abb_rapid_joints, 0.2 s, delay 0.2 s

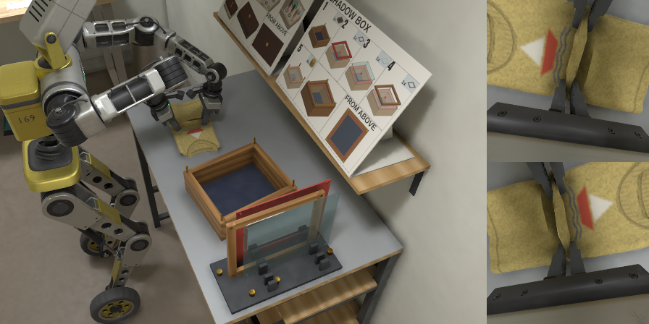R joints 104 -7 -128 106 -111 59 -57, 375 42 819, 38 -1 -92, -3 -100 0, 8. L joints 86 6 -109 58 -71 81 -134, 479 38 818, -26 1 -97, 3 100 0, 9. Torso joints 388. Base. Camera 161 -1236 1945, 24 65 -72, 94 -35 0
T_ROB_R: MoveAbsJ [103.7,-6.8,-127.7,105.9,-110.8,58.7,-56.9], vmax, fine, tool0;
T_ROB_R: g_MoveTo 8.5;
T_ROB_L: MoveAbsJ [85.5,6.3,-109.4,57.7,-71.4,81.0,-133.6], vmax, fine, tool0;
T_ROB_L: g_MoveTo 8.8;
Set_torso [387.8];
Set_base [0.0,0.0,0.0];

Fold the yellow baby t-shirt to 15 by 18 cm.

T_ROB_R: MoveAbsJ [105.2,-5.9,-126.7,107.2,-109.5,59.1,-57.6], vmax, fine, tool0;
T_ROB_R: g_MoveTo 4.9;
T_ROB_L: MoveAbsJ [86.6,6.6,-108.9,58.7,-71.0,81.8,-132.8], vmax, fine, tool0;
T_ROB_L: g_MoveTo 8.2;
